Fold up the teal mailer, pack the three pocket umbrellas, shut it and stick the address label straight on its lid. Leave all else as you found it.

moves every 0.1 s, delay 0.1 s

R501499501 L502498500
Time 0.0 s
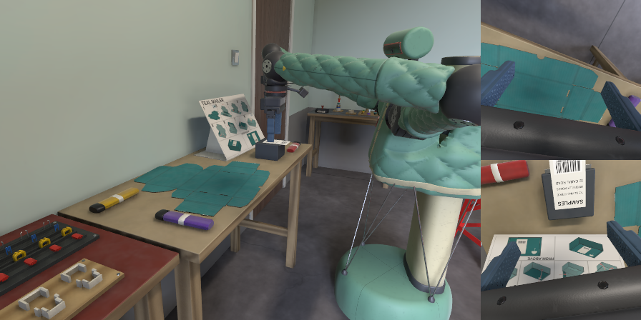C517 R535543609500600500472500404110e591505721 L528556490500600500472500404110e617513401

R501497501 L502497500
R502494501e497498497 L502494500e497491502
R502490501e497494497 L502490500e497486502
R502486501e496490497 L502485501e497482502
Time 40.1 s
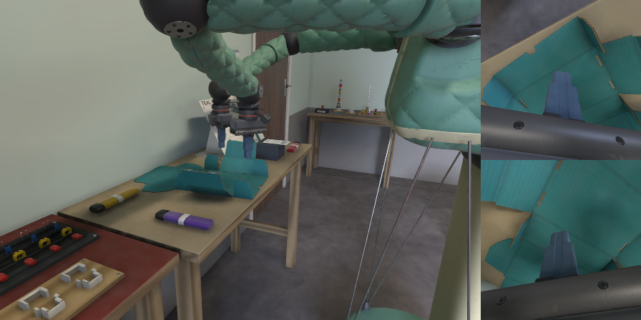C517 R482577534500600500549500413000e561473621 L509575495499600500407499462000e480473382

R496523500500470500500 L528521501500530500500e498511520
R496523499500470500500 L528526501500530500500e497510521
R497523499500469500500e490514490 L524530501500530500500
R497520500500472501500 L519528501500528500500
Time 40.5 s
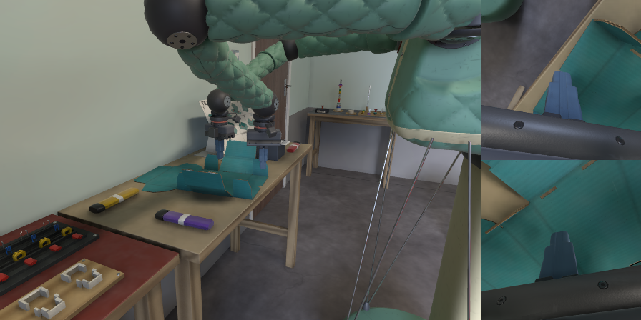C517 R481588534500600500582499443000e559480619 L521586496499600500400499506000e479478390

R498511500500482501500 L512518500500518500500
R501504500
R501499499501499500500 L501500499500501500500
hold
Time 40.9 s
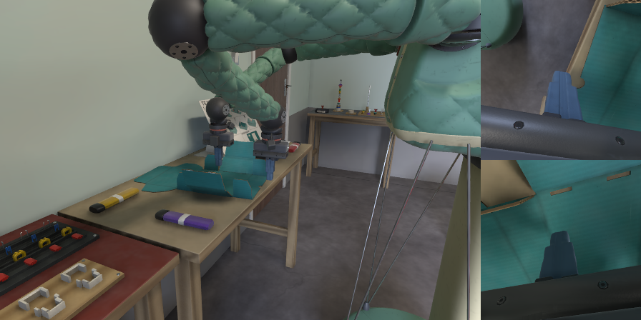C517 R480594534500600499595500467000e557482617 L526594496499600500405499533000e478481396

hold
hold
hold
R501498499 L501498499
hold
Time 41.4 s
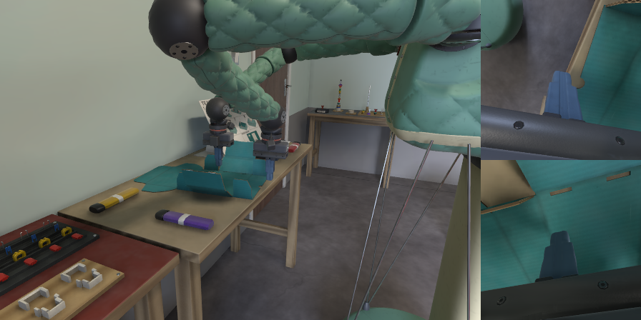C517 R480594534500600500595500467000e557482617 L526594496499600500406500533000e478481396

R501497499
hold
R501498500
hold
R501502500500500500540 L501502499500500500532
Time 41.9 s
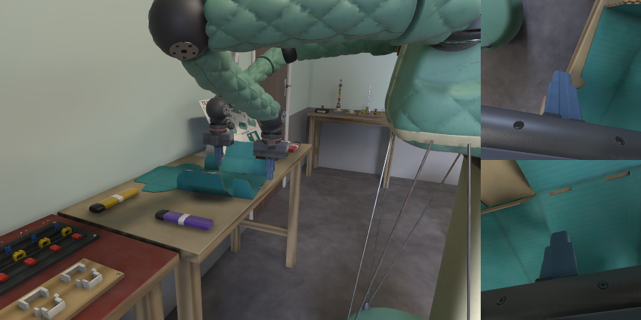C517 R480594534500600500595500467000e557482617 L526594496499600500406499533000e478481396

R500507499500500500540 L501507500
R500511499500499500540 L501511501500499500500
R500512500500499501540 L500512501
R500512500500499501540 L500513501
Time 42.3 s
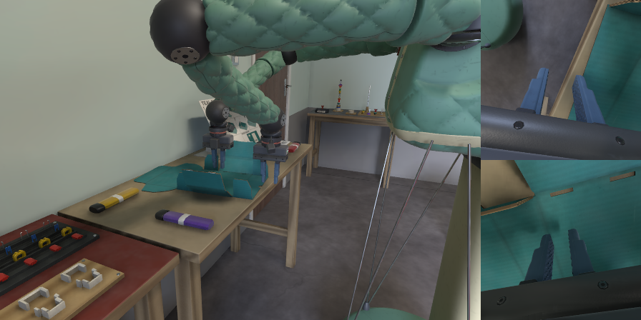C517 R479597534500600500595500468031e557484616 L526598496500600500405500532032e478483396

R500512500500500500536 L500513501501499499500
R500511500500500500500 L500513500
R501511500e495509493 L500512499500500500500
R502510499 L500509500
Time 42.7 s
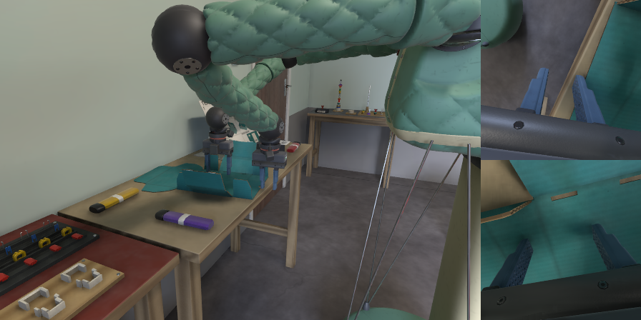C517 R479603535500600500595500468076e556487615 L525604497501600500405500531032e479488396

R501510499 L499504501
R501508500 L497500501
L493500502
L492499502
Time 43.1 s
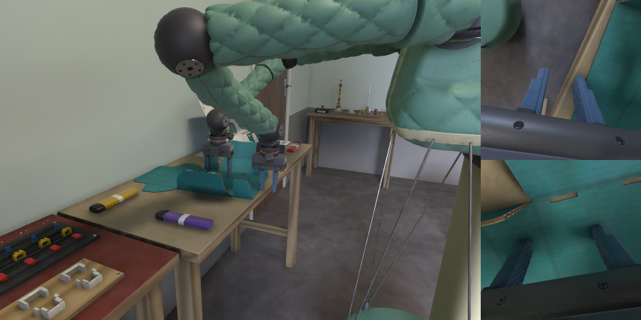C517 R479605534500600500595500469076e556488615 L525605497500600500405500531032e479489397

L494497501
L496491501
L495483502e498486499
R502509499 L493477503
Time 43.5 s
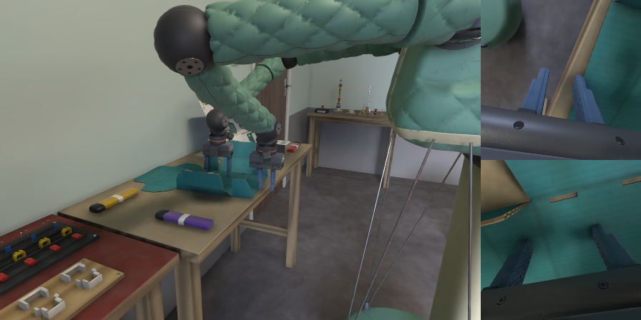C517 R479605534500600500595500468076e556488614 L523603497501600500405501531030e479488397

L489474505
L489474505502500503500
L494476503503500507500
L494490503504500511500
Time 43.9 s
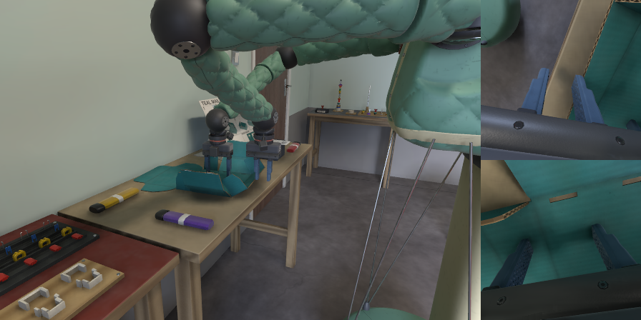C517 R479605535500600500595500468076e556488614 L520594499499600501405499531032e478481396

L488509504505500515500
L486522504506500518500
L490525503506500519500
L494518502505500515500e501518510
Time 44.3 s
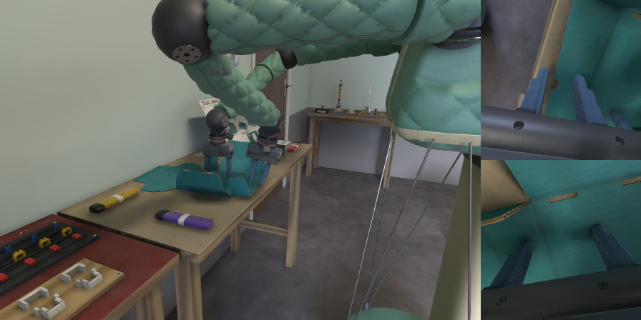C517 R479605535500600500595500468076e556488614 L515599500477597507408476530032e478483398

L493509502503500508500e501509506
L492497502e500498501
L492486502e499489499
L491480502500500499500
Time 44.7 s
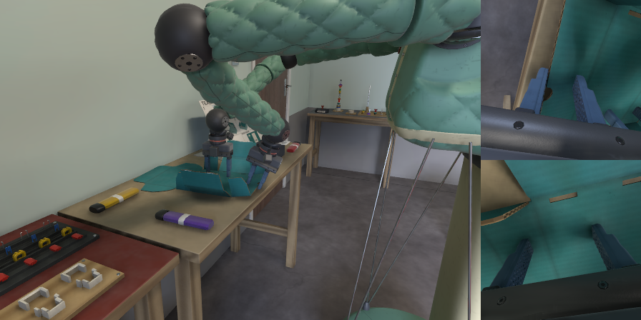C517 R479605535500600500595500468076e556488614 L512601501468594511411466529033e479487400

L487479504499500496500
L483482505497500492500
L479486506496500488500
L477493507496500486500
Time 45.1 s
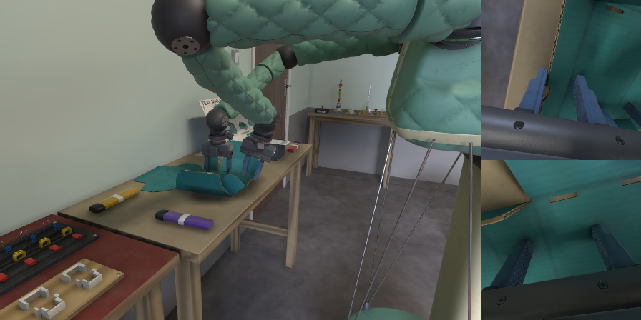C517 R479605535500600500595500468076e556489614 L507594503476597508408475530034e478480398

L478500507495500485500
L482504506496500487500e500502506
L486506505497499490500e500506506
L491505503499499494500e500506503
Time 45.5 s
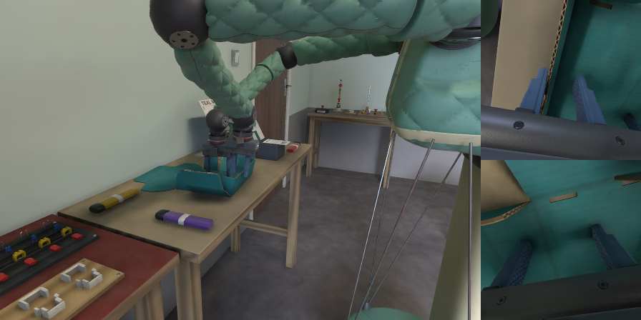C517 R479605535500600500595500468076e556488614 L499594506496600501405496532033e478477398

L496502501500500497500
hold
hold
L503500498500500500467
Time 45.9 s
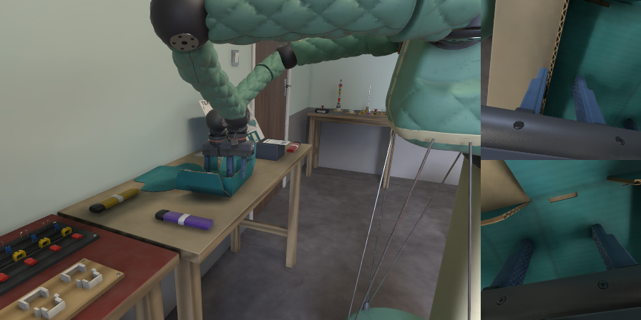C517 R479605535500600500595500468076e556488614 L498596506500600501405500531033e478478398

L505500496
L507500495500501500500
R502506499 L506500496
R502495501 L503500498
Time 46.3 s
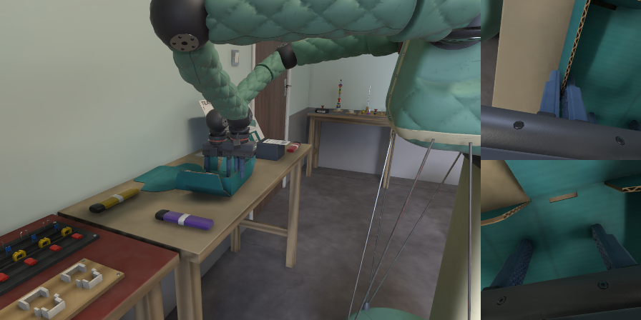C517 R479605535500600500595500468076e556488614 L500596505500600500405500532003e478478398

R498484504500500500500
R478480511e495493496
R463484518e489498489
R472492522e495504494 L502503498
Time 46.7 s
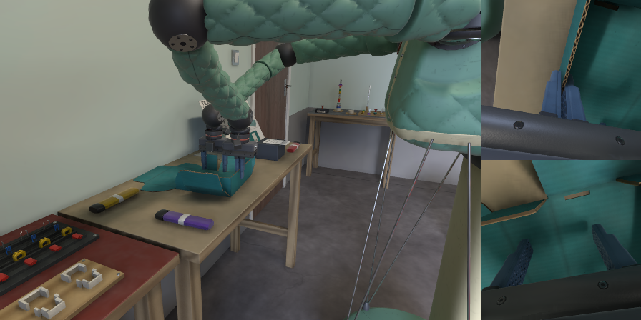C517 R473600538500600500595500468076e556486615 L500596505500600500405500532003e478478397

R491496526e505504504 L502507498
R506499528e512502511 L502510499
R510499528e513503512 L502513499
R507500517e507504506 L502514499
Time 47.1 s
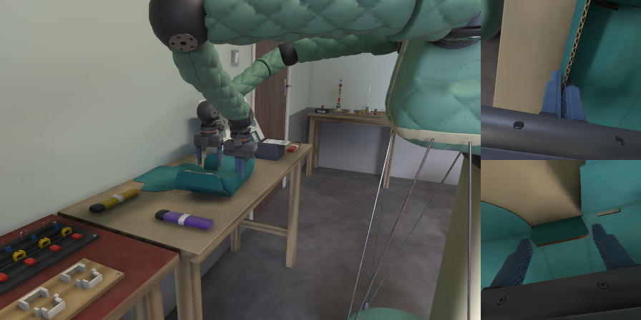C517 R469598549500600500595500468076e558485617 L500596505499600501405499532003e478478398

R502500507e499504499
hold
hold
hold
